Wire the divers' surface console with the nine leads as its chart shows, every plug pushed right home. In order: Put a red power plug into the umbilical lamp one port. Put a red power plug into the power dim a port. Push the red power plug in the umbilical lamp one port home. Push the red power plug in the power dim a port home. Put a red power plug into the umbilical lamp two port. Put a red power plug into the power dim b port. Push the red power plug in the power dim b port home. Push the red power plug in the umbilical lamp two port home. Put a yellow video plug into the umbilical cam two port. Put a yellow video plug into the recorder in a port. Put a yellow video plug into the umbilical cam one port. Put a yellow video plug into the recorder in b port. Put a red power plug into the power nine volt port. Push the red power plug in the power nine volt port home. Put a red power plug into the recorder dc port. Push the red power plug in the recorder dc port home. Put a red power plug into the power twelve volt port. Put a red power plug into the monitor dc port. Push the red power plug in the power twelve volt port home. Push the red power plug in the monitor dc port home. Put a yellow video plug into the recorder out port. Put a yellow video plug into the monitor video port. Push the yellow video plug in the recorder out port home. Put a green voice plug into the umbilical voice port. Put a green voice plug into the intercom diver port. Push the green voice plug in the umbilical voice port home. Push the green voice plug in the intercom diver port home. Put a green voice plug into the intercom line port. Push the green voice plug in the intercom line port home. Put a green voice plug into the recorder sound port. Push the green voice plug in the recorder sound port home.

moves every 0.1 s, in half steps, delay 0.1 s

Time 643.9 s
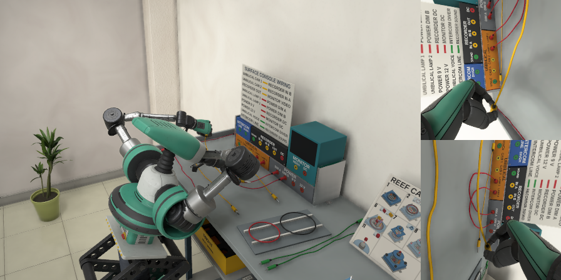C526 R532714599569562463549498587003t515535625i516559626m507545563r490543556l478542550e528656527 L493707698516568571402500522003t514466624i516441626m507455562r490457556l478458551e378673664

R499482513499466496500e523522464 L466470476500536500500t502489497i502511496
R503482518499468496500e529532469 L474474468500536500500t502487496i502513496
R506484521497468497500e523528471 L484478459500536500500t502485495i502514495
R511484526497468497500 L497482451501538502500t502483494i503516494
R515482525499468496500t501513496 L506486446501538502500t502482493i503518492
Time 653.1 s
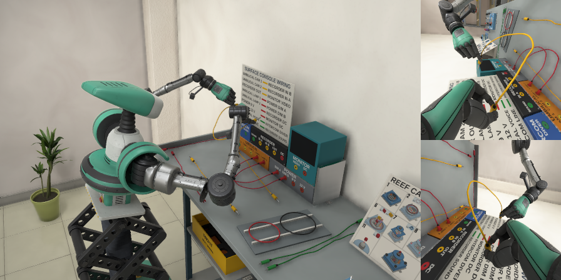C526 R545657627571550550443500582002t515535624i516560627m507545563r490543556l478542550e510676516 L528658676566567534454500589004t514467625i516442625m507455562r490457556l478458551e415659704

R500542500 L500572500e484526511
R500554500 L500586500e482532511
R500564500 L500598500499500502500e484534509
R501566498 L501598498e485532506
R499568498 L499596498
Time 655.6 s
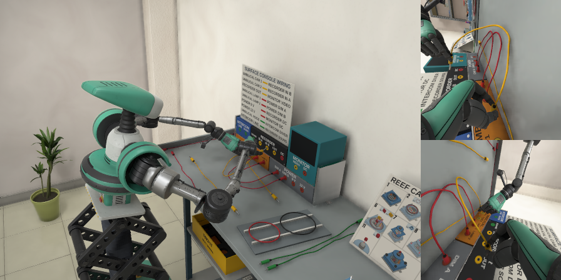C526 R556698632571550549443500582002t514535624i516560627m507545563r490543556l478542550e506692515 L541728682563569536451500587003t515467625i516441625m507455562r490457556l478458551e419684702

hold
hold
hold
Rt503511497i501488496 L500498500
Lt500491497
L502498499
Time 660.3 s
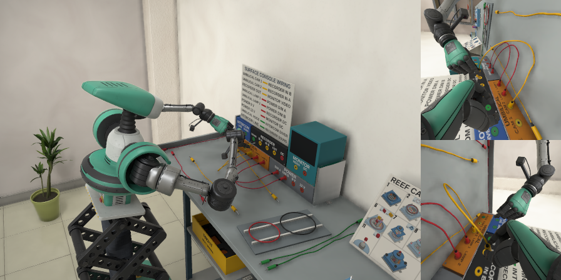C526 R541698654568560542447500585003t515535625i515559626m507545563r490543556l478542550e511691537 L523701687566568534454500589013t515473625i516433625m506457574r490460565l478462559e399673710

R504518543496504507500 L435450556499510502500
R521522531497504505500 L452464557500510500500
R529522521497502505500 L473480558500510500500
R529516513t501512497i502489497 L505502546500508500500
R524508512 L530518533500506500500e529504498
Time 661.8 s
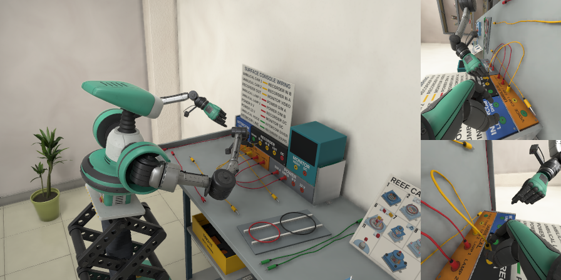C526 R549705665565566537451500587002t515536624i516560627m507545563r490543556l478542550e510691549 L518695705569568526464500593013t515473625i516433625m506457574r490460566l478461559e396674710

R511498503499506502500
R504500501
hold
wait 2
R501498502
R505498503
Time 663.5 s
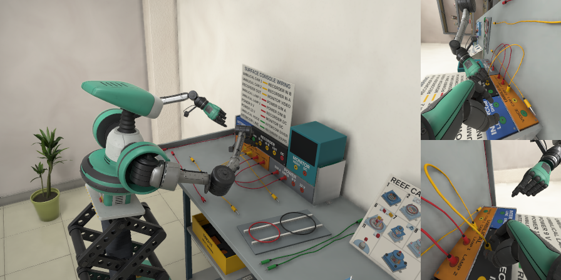C526 R554704667565568535453500588002t515536624i516560627m507545563r490543556l478542550e510689553 L518695705569568526464500593013t515473625i516433625m506457574r490460566l478461559e396674710

R504500501t503522492i504477491
R509500504t504530486i506470486r500500501l500500501
R514500506t503531486i502468485
R515500510498502501500t503530486i498468483
R517500510t506529487i504467484r500500499
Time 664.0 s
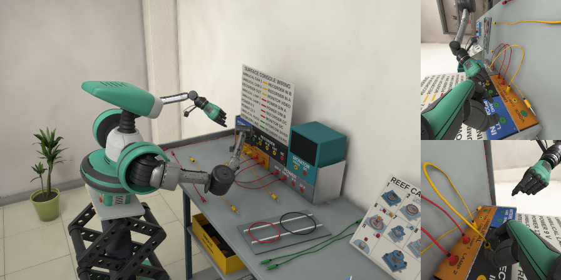C526 R556705667565568534453500588000t514537624i517560627m507545563r490543556l478542551e510689555 L517695705569568527464500593013t515473625i516433625m506457574r490460566l478461559e396674710

R521498509500502500500
R525500507
R523502508
R521502507
R520502505
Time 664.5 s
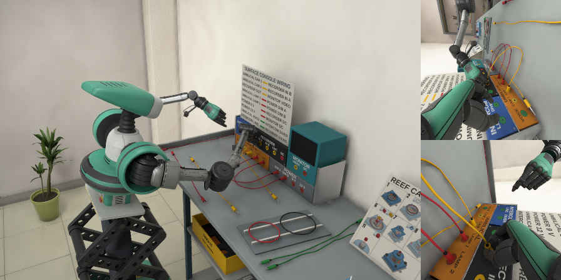C526 R559704669565569534454500589001t516536624i516559626m507545563r490543556l478542551e509687558 L517694705569568527464500593013t515473625i516433625m506457574r490460566l478461559e396674710

Rt503530486l500500499
hold
R518502503501504498500
hold
hold
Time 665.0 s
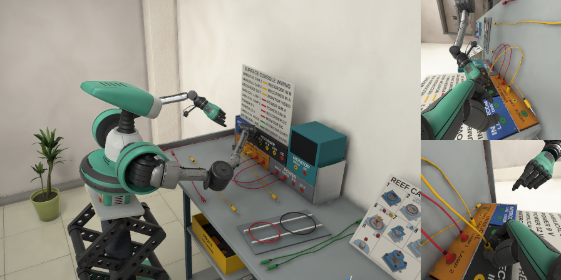C526 R559704669565568533454500589001t516536624i516559626m507545563r490543555l478542550e509687558 L517694705569568527464500593013t515473625i516433625m506457574r490460566l478461559e396674710

R515502502t502523491i504475489
R511500501t500508498i501491498
R507500502t500499500i500501500
R504500501t500499500
R500500500500500500500t500498500i500501500
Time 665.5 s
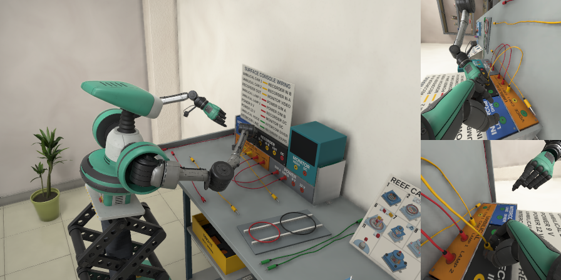C526 R559704670566568533455500589004t517535625i516561627m507545563r490543555l478542550e509688558 L518695705569568526464500593013t515473625i516433625m506457574r490460566l478461559e396674710

R493496498t500498500i500501500 Lt500496500i500503500
R483480492t500495499i500505499m500500502r500499502l500499501 L501500498t500494500i500505500
R475462486500504500500t499493499i499506498m500501504l501497503e509484481 L504504499t500494500i500505500
R464456481500516500500t499495500i499504499m500499505r500498506l501499504 L508506498t500494500i500505500
R452462478500528500500m500498507r500499504l501499503 L510508497501498502500t499495500i500505500
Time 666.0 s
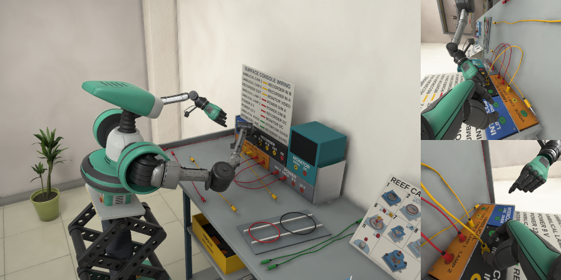C526 R555699667566568531457500590013t516528624i516567625m507546566r490542558l478540553e511685554 L518696705568568527464500593005t515467625i516438626m506457574r490460566l478461559e397674710

R449470475500534500500r500497504l501499505 L510510497t499494500i500505500
R457474473500536500500i500499500m500500505r500498503 L512510497500498500500t500494500i501506500
R472482468500538500500m500500502r500499503l500500504 L513514496498496501500t500494500i500506500
R488486464500538500500m500500502l500500502 L517516495i501506499
R503492458500538500500r500501502 L519516495501496502500t500491497i501508497r500500499
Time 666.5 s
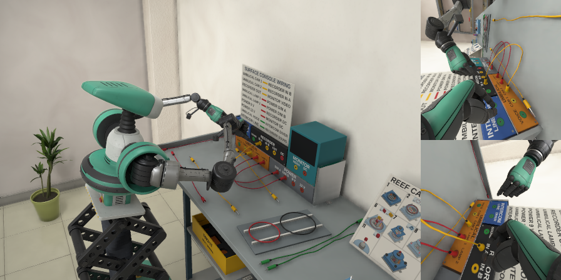C526 R545693659573568510487500599013t515527625i515567626m507544573r490539564l479539559e511684551 L521699705567569528462500592000t515459625i516446626m506457574r490460566l478461559e401675709

R515498450500536500500 L519518495501496502500t502481492i503517492m500500497r500500497l501499498
R522502446500536500500 L519518495t501488496i502510497l501499497
R523502448500536500500 L521520494498496501500t501496498i501504499m500500497r500500497
R523500450498536501500 L521518494i501504499m500500497r500500497l500500498
R525500447498536501500 L519518495501496502500m500500497l500500498
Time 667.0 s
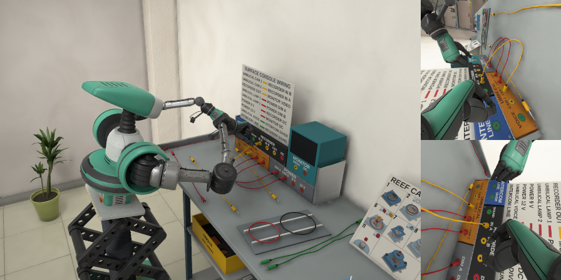C526 R550692645572568486520499598013t515527625i515567626m507543574r490540565l479539559e512684548 L527704703565570529459500591000t515458624i517447626m506457571r490460563l479461556e406677708

R527500447500538500500e502492491 L520518496501496502500r500499498l500499498
R527502447500538500500 L521516494500496500500i501503499m500499499l500499499
R527502447499536498500 L519518495500496500500t501496499
R525502447498536499500 L519520495
R527500447498536501500 L518518497499496502500
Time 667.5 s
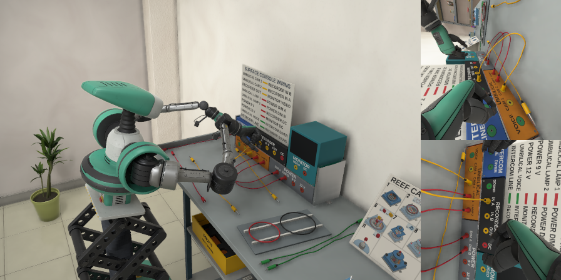C526 R556693630563568463551499586013t515527625i515567626m507543574r490540565l479539559e512683546 L532709702563571531456500590000t515458624i517447626m506456568r490459560l478460554e411678706

R527500447500536500500 L517518495t500496498e517498495
R527500447500536500500 L515518496
R527500447500536500500 L512518497500498500500
R527500447500536500500e501490498 L510518497
R527500447499536498500 L506518498500498500500
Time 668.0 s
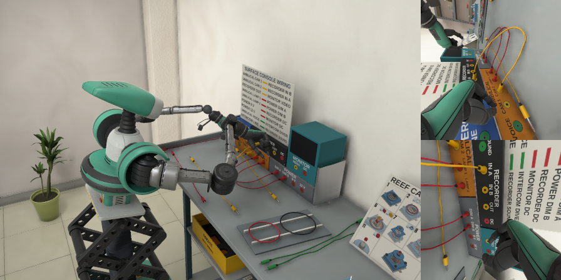C526 R563694615547569445576500565013t515527625i515567626m507543574r490540565l479539559e513682546 L536714701562572532454500589000t515458624i517447626m506456568r490459560l478460554e414679705

R528500446499536498500 L504518499
R528506446498536501500 L502518499
R527522447498536501500 L502518499
R524540452500532500500 L501518498
R517556466500522500500 L499516498
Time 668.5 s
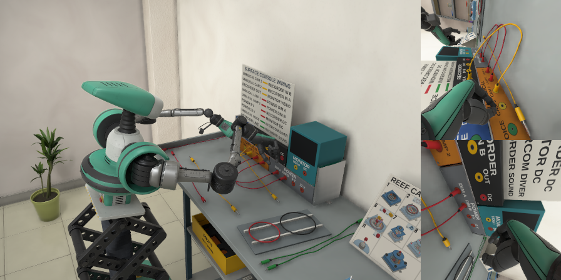C526 R570697601526568432593500536013t515527625i515567626m507543574r490540565l479539559e512683545 L537719701562572533453500588000t515458624i517447626m506456568r490459560l478460554e415681704

R509562481500512500500 L500516500
R502568493 L498514501
R499566498e494522493 L500510500
R500558500 L500506500
R500548500 L500506500
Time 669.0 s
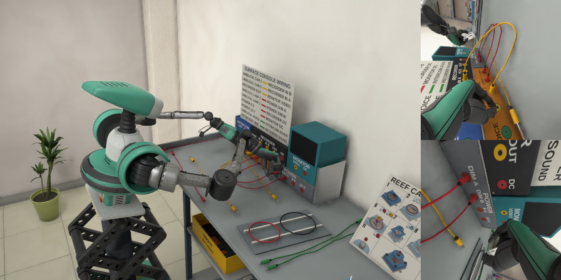C526 R571714597521568430596500529013t515527625i515567626m507543574r490540565l479539559e511689544 L537723701562572533453500588000t515458624i517447626m506456568r490459560l478460554e415682704

R499530498
hold
R500498500
R498498501
hold
hold
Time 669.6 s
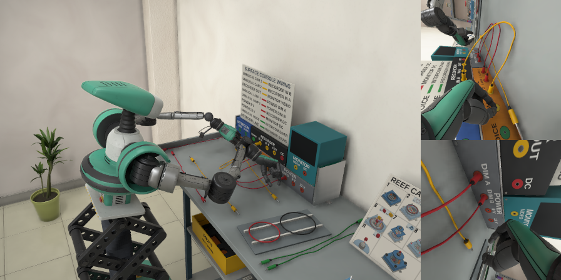C526 R571719597521568430596500529013t515527625i515567626m507543574r490540565l479539559e510691543 L537724701562572533453500588000t515458624i517447626m506456568r490459560l478460554e415683704

hold
R500498500
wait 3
L510512506
L522526510
L524532510
L519530509
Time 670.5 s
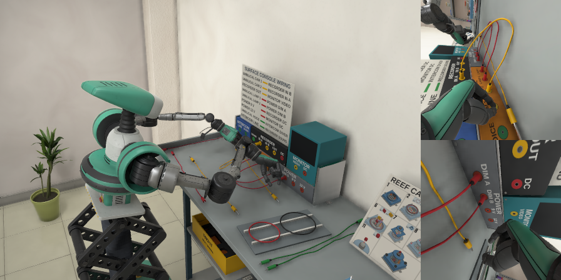C526 R571719597521568430596500529013t515527625i515567626m507543574r490540565l479539559e510691544 L540727702562572533453500588000t515458624i517447626m506456568r490459560l478460554e419685702

L512528505
L504524501
L498520499i500502499
L493516496
L486508494
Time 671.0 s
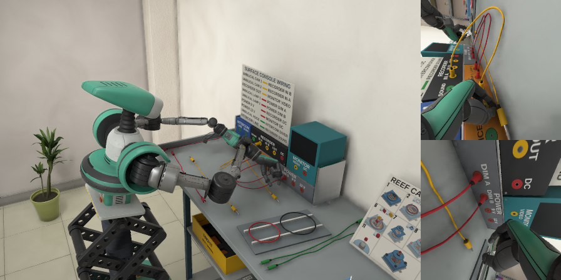C526 R571719597521568430596500529013t515527625i515567626m507543574r490540565l479539559e510691544 L542734703562572533453500588000t514458624i517447626m506456568r490459560l478460554e421688700

L476504490t501497499i500503499
L471502487e471490516
R498498501 L470500483
L470500483
L470500483t501496499
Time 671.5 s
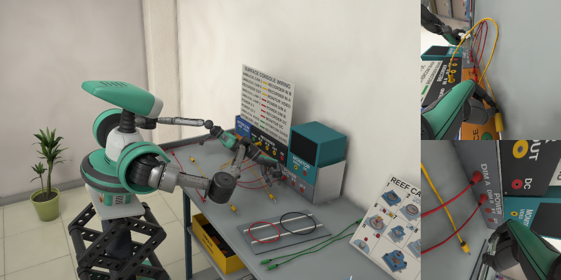C526 R571719597521568430596500529013t515527625i515567626m507543574r490540565l479539559e510691544 L536735700562571533453500588000t514458623i517446626m506456568r490459560l478460554e413687704

L470500483t501492498i501508498
L471496485t501493498i501506498m500500498r500499499l500500499
L483486490i501506498
L495474497500498500500
L500474500500490500500t501499500i500502499m500500501r500500501l501500501
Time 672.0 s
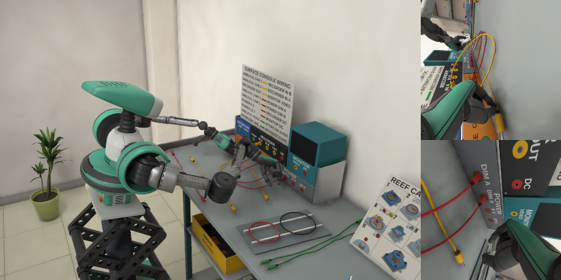C526 R571719597521568430596500529013t515527625i515567626m507543574r490540565l479539559e510691544 L530733696562571533453500588000t514457624i517447626m506456566r490458559l478460554e408685706

L498482499502482499500t501509501i499493500m500501505r500501504l500500502
L495484497502472499500t501514501i498488500m500500506r500501505l501502504
L492482494502466499500t500513500i498488500m500500503r499500503e493470506
L492478494501464498500t500508500m500500502r500500502l500501503
L492478494501464498500m500500502r500500502
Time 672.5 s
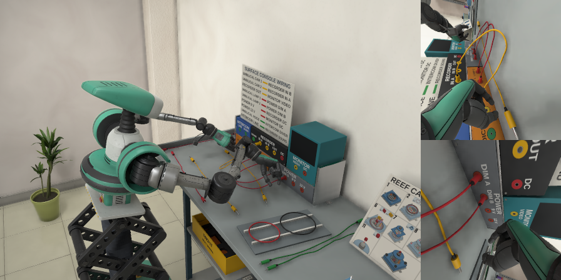C526 R571719597521568430596500529013t515527625i515567626m507543574r490540565l479539559e510691544 L528728696553571546435499576010t515471624i515435625m506456572r490459564l479461558e406679708

L493480496501462498500
L493480498501462498500m500500502l500500501
L493478498501462498500
L493478498503464497500
L495482497503468497500
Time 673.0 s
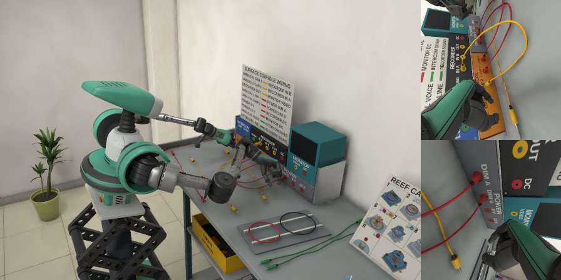C526 R571719597521568430596500529013t515527625i515567626m507543574r490540565l479539559e510691544 L525723696536569563414500550013t515473625i515433625m506456574r490459566l478461559e409681706

L495486497501476498500
L497494497500488500500
L499498498500496500500
hold
hold
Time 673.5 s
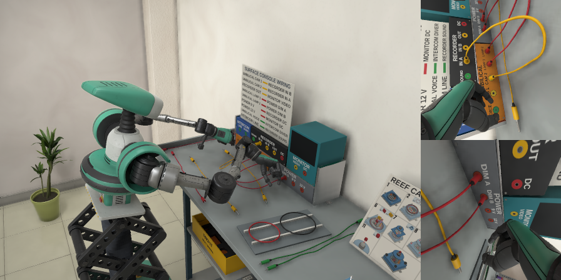C526 R571719597521568430596500529013t515527625i515567626m507543574r490540565l479539559e510691544 L525720696528568568407501537013t515473625i515433625m506456574r490459566l478461560e411682706

R500494500499502498500 L501500502500492500500
R500488500 L501498502500482500500
R500480500500504500500 L501498502500472500500e530498489
R500476500501506502500 L501498502500468500500
R496476499500510500500 L501498504500466500500
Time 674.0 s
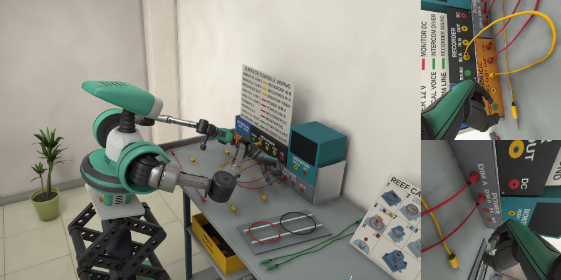C526 R571716597519568430596500526013t515527625i515567626m507543574r490540565l479539559e511690545 L524720697517568571403501523013t515473625i515433625m506456574r490459566l478461560e417682704

R489480499500512500500 L501498504500464500500
R484490496500510500500 L501500504500464500500
R482502495500510500500 L503500503501464502500
R480512495500508500500 L504500505501464502500
R480516495500508500500e499504498 L504498505502464499500
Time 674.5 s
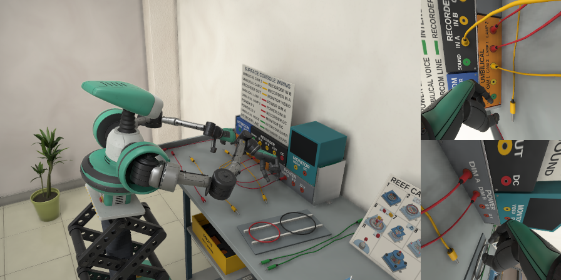C526 R568714596513568428599500517013t515527625i515567626m507543574r490540565l479539559e511690547 L524720698493569573400500491013t515473625i515433625m506456574r490459566l478461560e428684697

R479516498500506500500e505486495 L502498506502466499500
R480514495500506500500e509468493 L502498506500466500500
R482512495500508500500e509462495 L502498506500464500500
R484512494500508500500e508468498 L502498506500466500500
R486512496500506500500e504478499 L501500504500472500500
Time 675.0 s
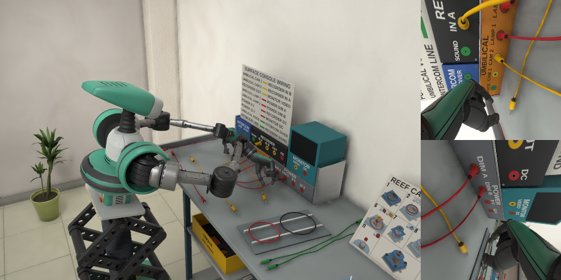C526 R562718595508568427599500511013t515527625i515567626m507543574r490540565l479539559e512684545 L524720699470568567409500459013t515473625i515433625m506456574r490459566l478461560e438684689

R491506496e502486499 L501500504500478500500
R493502498500502500500e502492499
L498500501
hold
hold
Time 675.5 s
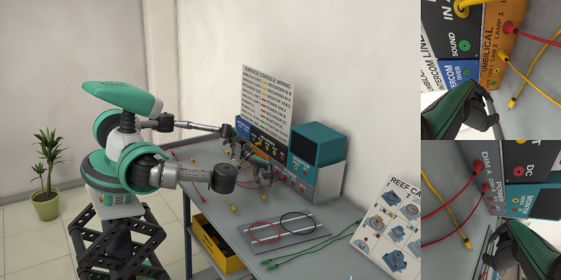C526 R560719594507568427600500509013t515527625i515567626m507543574r490540565l479539559e513682545 L523720700462568562415500448013t515473625i515433625m506456574r490459566l478461560e441684686

R501516502t500501500i500499500 L501516502t500498500i500501500
R501534502t500506499i500494499 L503534503500498500500t500499500i500502500
R501548502500498500500t500501500i500499500 L505548505
R500550500 L505550505i500501500e504514491
R500546500i500502500 L503546503
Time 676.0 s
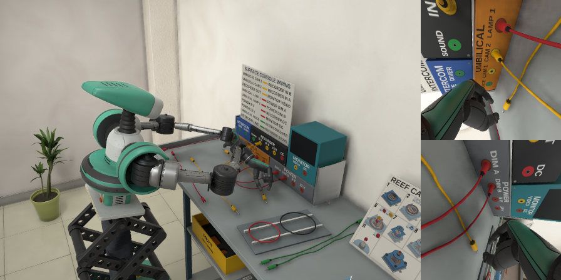C526 R561727595507568427600500509009t515530624i515564625m507543574r490540565l479539559e512686545 L524728701461568562415500447011t515472625i515435626m506456574r490459566l478461560e441687684

R498536501 L500536500
R498526501 L500526500
R500518500 L500518500
R500510500 L500510500
hold
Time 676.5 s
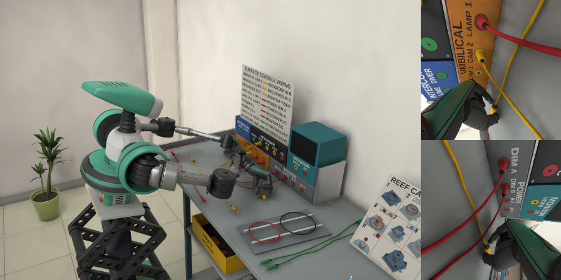C526 R561735595507568427600500509011t515528624i515565625m507543574r490540565l479539559e511688546 L525735701462568562415500447011t514472625i515435626m506456574r490459566l478461560e442690683

Lt501500500
Rt501503500i500498500 Lt501497500i500504500
Rt501505500i500496500 Lt501495500i501506500
Lt501495500i501507500
Rt501505500i501495500 Lt501495500i501508499
Rt501505500i501494500 Lt500495500i501509499
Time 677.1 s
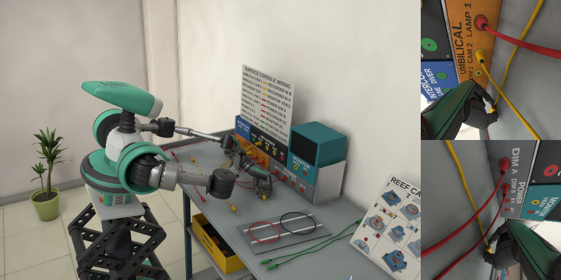C526 R561735595507568427600499510006t514532624i515564626m507543574r490540565l479539559e511688546 L525735701462568562415501447006t514467625i515437627m506456575r490459566l478461560e442690683

Rt501505500i501494500 Lt500495500i501509499
R499504498t501505500i501493500 Lt501496499i501508498m500500499
Rt501504499i501493498 Lt502490496i503514495m500500497r500500498l501499498
Rt501511496i502487495m500500498r500501498l500501498 Lt502484494i503520492r500500497
Rt502517493i503481492m500500497r500500497l501500497 Lt502483493i504520492m500500497l501499497
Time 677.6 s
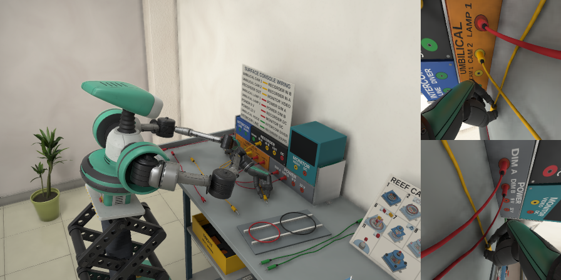C526 R561734595508568427600499510002t515535625i515561626m507543574r490540565l479539559e511688546 L525735701462568562415501447002t515465624i515440626m506456573r490459565l479461558e442690683

Rt502517493m500500497l501501497 Lt502483494i504520492m500500497r500500497
Rt502517494i503481493m500500497r500500497l501501497 Lm500500497r500500497l500500498
Rm500500497r500500497 Lm500500497r500500497l500500498
Rm500500497r500500497l500500498 Lm500500497r500500497l500500498
Rm500500497r500500497l500500498
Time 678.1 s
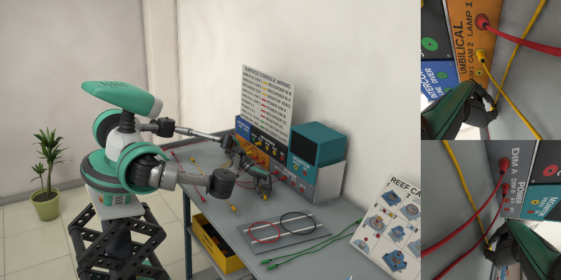C526 R561735595508568427600499510001t515537624i515561626m507544569r491540561l479540555e511688546 L525735701462568563415501447001t515464624i517440626m506456568r490459560l479460555e442690683

R499502498 L498506499t502482494i502521492m500500497r500499497l500499498
R500496500t502518493i504480492m500500497r499501498l500501498 L499496496
R496488501 L496484495m500500497l500499498
R487478497500496500500t502515495i503482494m500500497r500501498 L479474485500502500500t502484494i503518493m500499498r499499498
R473474491500492500500t501510497i500488496m500501498r500501499l500501499 L455472473500506500500t502489497i502512496m500499498l500499499
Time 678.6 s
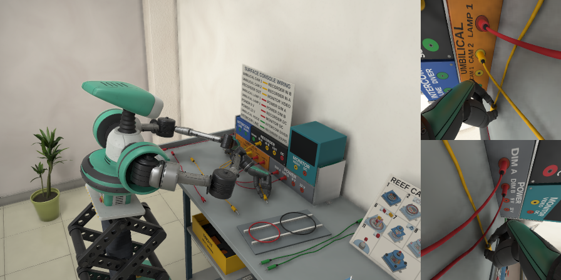C526 R560733595507568427600500510001t515537624i517560626m507544565r490541557l479541552e511688545 L524733700462568562415500447002t515465624i516441626m507456564r490458557l478459552e440689685

R456474483500488500500t501508498i500490497 L432476465500508500500t502490497r499499499l500499499
R442476477500484500500r500502499e505484451 L420480460500510500500t502488496i502513495e450496545
R434482473500482500500t502510497i502489497e506466448 L416486459501510502500t501485495i502515495r500499500e449496541
R431486470498482501500t502513496i502488496e505456451 L414490460501508502500t502483494i503517494e450498535
R433490467499482502500t502515495i502486495e501458452 L412494460501508502500t501481493i503518493
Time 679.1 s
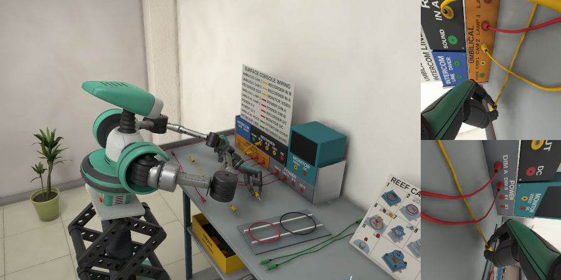C526 R547727590518568429597499524002t515535625i516560626m507545563r490543556l478542551e512682533 L506728691468568566411501455002t515465624i516441626m507455563r490457556l478458551e427689696

R432490465501482502500t502516494i502484494e498462457 L412494460501510502500t502480493i504520492
R430488466501480502500t503518494i503483494e496464457 L414494460499510502500
R433482469499480502500t503519493i504481493e495466460 L414492462499510502500
R448466477498478501500i503481493e492468463 L419480463500510500500i501521492e467470522
R463448486500478500500t502519493e492468465 L428466464500510500500e481432522
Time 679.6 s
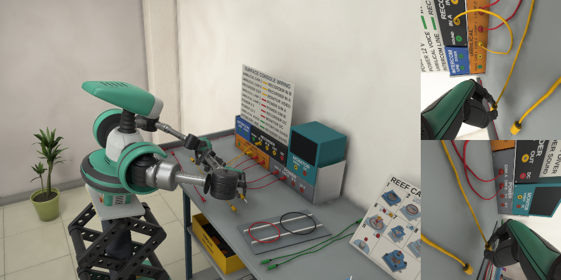C526 R530724582531568434591500541001t515536624i517560626m507545563r490543556l478542551e511672521 L483726681474568568407501464002t514464624i519441626m507455563r490457556l478458551e415687703

R480436495501478502500 L456442475501510502500e494422516
R495436504499482502500 L484426488499510502500e494436510
R504446505498486501500t502516494i503483494m500500499 L501430496499508502500e495456505
R505462511500490500500t502511497i502489497 L508446500501506502500t504486496i502515495
R514476529500486500500t502509497i502491497 L524464504501510502500t504491498i501510497
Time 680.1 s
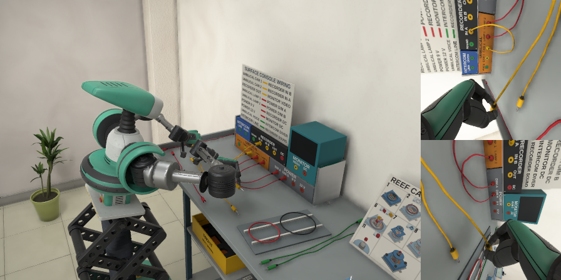C526 R527709582542568440582500557002t515536624i515560626m507545563r490543556l478542551e509666515 L476711676481568570404500473002t514465624i517441626m507455562r490457556l478458551e414673706

R523486552499480498500 L539474506500516500500t503490497
R521490559499472496500t501509497i501490497 L543476511500524500500
R512488557498466494500t501511496i501488496 L541474513500530500500t501489496i501511496
R506486552498462494500t501513496i501487496 L541472513500532500500
R506486550500462494500t502515495i503485495 L541472511501532498500t501487496i502513495
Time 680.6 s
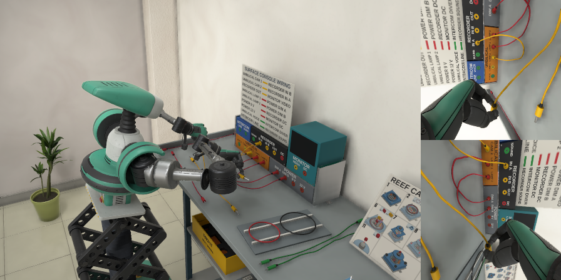C526 R532705595556566450567499574002t515536624i515560626m507545562r490543556l478542551e510664519 L487703679494568573400500492003t516465624i516441626m507455562r490457556l478458551e410669707

R505486546500462494500t502517494i503483494e496488493 L543478513501534498500t501485495i502515495
R504486545498462494500t502518493i503481493e496490487 L546484514502534499500t502483494i503517494
R502486543498462494500t502519493i503480493e496496485 L546492516500534500500t502482494i503518494
R501488541500462494500e494500487 L546500514500534500500t502480493i504520492
R501486541500462494500 L546508514499534498500i503520492e478502504
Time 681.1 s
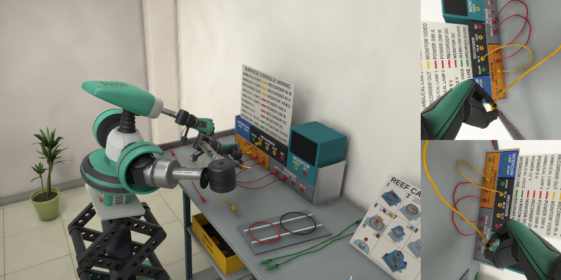C526 R533701608574562472538497593001t515536624i516560626m507545562r490543556l478542551e510662517 L500699682516567572403500522002t516465624i516441626m507455562r490457556l478458551e404669709

R504486543499462496500 L544516515499532498500e480504504
R507486546499462496500 L544522517500532500500t502481493
R507488546498464494500 L546530516500534500500
R507488546498464494500 L546534516500534500500
R509488547499462496500 L544536515499534498500
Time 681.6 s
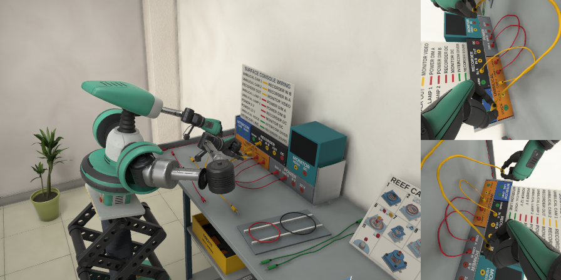C526 R535697621582557497505497600001t515536624i517560626m507545562r490543556l478542551e509662515 L513704686537567564414500550002t516465624i516441626m507455562r490457556l478458551e401671709

R510486549499462496500 L542540515499534498500
R510486549499462496500 L537544514500534500500
R512488549501462496500 L531548514500534500500
R515492546501462496500 L525552516500534500500
R522502540500462494500t504519493 L523554514500534500500
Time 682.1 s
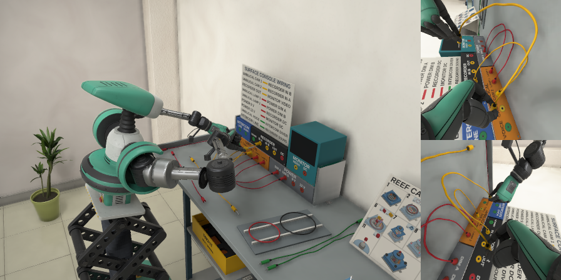C526 R538694635580554525471499596001t515536624i517560626m507545562r490543556l478542551e509661517 L523716689555567550433500574002t516465624i516441626m507455562r490457556l478458551e402673709

R528514532500462494500e500482508 L521554515500532500500
R536524523501464496500 L523546516502528499500t500486496i502514495e526508495
R541524520501470498500 L526536518501522498500t500491497i502510497e525518493
R540514518504484499500 L527520515499512498500t500490497
R533504515502494499500t502513496i501486495e503486524 L522510512
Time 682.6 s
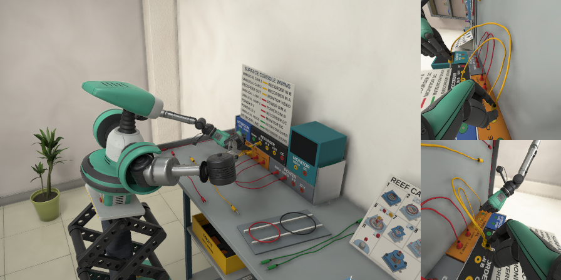C526 R546698644572550548444500583001t516536624i517560626m507545562r490543556l478542551e509654522 L531728693566566536452500588003t515466625i516441626m507455562r490457556l478458551e408677707

R517502508500498500500t502509498i500491497e503502512 L514502506
Re501500504
hold
Rt501510497
hold
